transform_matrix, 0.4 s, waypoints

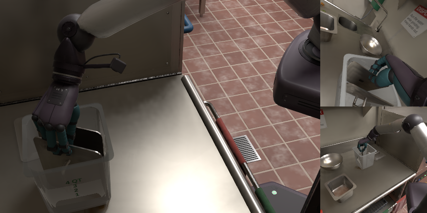R 470 553 175, -1 10 -99, -21 97 10, 3, tips 16 37 124, 24 56 125, 6 55 125, -10 42 59, -22 40 54. Camera 36 931 784, 36 -65 -68, -87 -48 0
matrix: -0.979 -0.205 -0.009 0.470 -0.205 0.973 0.105 0.553 -0.013 0.105 -0.994 0.175; gripper: 0.003; thumb: 0.016 0.037 0.124; index: 0.024 0.056 0.125; middle: 0.006 0.055 0.125; ring: -0.010 0.042 0.059; little: -0.022 0.040 0.054

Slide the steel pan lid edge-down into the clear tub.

matrix: -0.979 -0.205 -0.009 0.470 -0.205 0.973 0.106 0.554 -0.013 0.106 -0.994 0.175; gripper: 0.006; thumb: 0.015 0.035 0.124; index: 0.024 0.058 0.125; middle: 0.007 0.058 0.125; ring: -0.010 0.042 0.058; little: -0.021 0.040 0.054
